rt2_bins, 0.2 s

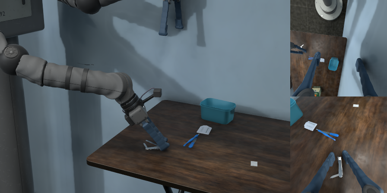R 748 56 20, 46 36 -81, 66 -75 5, 28. L 571 370 325, 0 0 -100, -12 99 0, 124. Camera 1487 -1040 678, -56 75 -35, 80 59 0

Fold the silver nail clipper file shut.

0 128 128 128 128 128 127 255 128 128 128 128 128 128 0
